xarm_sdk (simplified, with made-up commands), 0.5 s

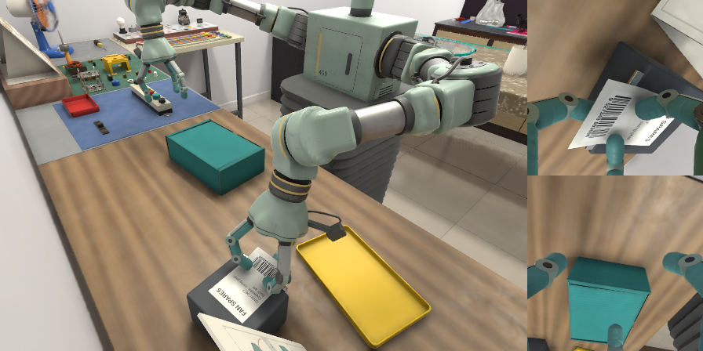R 550 -232 159, -3 21 -98, -98 20 7, 103, tips 0 -60 146, 52 30 147, -51 30 147. L 679 374 75, 37 6 -93, 32 93 19, 36, tips 0 29 132, 21 -12 133, -21 -12 133. Base. Camera 874 622 512, -50 -63 -60, -79 62 1
right.set_servo_cartesian([550.3, -232.3, 159.0, 176.0, 11.3, -102.5])
right.set_gripper_position(617)
right.move_thumb(0.0, -59.5, 146.2)
right.move_index(51.7, 29.6, 146.8)
right.move_middle(-51.5, 29.9, 146.9)
left.set_servo_cartesian([678.6, 374.2, 74.5, 168.5, 18.8, 157.3])
left.set_gripper_position(216)
left.move_thumb(0.0, 28.8, 132.3)
left.move_index(21.4, -12.2, 132.6)
left.move_middle(-21.4, -12.2, 132.5)
base.move(0.0, 0.0, 0.0)

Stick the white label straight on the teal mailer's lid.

right.set_servo_cartesian([550.3, -232.5, 159.1, 176.0, 11.3, -102.5])
right.set_gripper_position(618)
right.move_thumb(0.0, -59.7, 146.1)
right.move_index(51.5, 29.5, 146.6)
right.move_middle(-51.4, 30.1, 146.6)
left.set_servo_cartesian([679.1, 374.7, 79.1, 168.5, 18.8, 157.3])
left.set_gripper_position(117)
left.move_thumb(0.0, 20.1, 132.5)
left.move_index(13.9, -7.4, 132.6)
left.move_middle(-13.9, -8.4, 132.6)
